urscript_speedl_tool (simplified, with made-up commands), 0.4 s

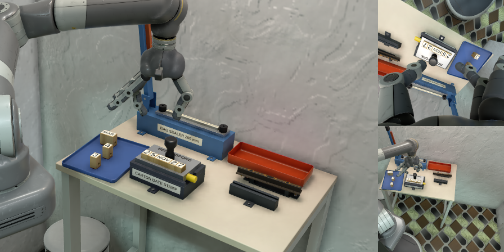R -26 666 1351, 0 100 0, -99 0 13, 65, tips 0 -45 176, 30 122 159, 0 43 178, -30 123 159. Base. Camera 903, 3 46 89, 100 -7 0

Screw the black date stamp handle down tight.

halt
